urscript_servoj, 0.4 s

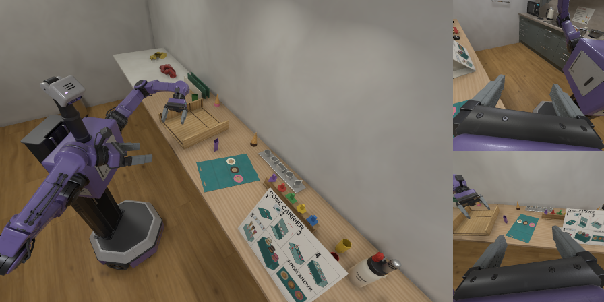R joints 155 73 79 121 99 70 -14, 419 -161 486, 67 61 -42, 72 -67 19, 94. L joints 140 77 62 107 139 88 -92, 424 200 363, -4 -92 -39, -100 7 -6, 94. Torso joints 663. Base. Camera 736 -678 1065, -1 70 -71, 99 9 7
servoj([2.7097, 1.2706, 1.3835, 2.1035, 1.7339, 1.2169, -0.2366]) # right
rq_move(0) # right
servoj([2.4438, 1.3449, 1.0890, 1.8635, 2.4301, 1.5301, -1.6039]) # left
rq_move(0) # left
set_torso([0.663])
set_base([0.000, 0.000, 0.0000])

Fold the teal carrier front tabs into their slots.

servoj([2.6960, 1.2578, 1.3757, 2.0891, 1.7350, 1.2037, -0.2408]) # right
servoj([2.4318, 1.3285, 1.0840, 1.8422, 2.4359, 1.5320, -1.6182]) # left
set_base([0.028, -0.001, -0.0238])
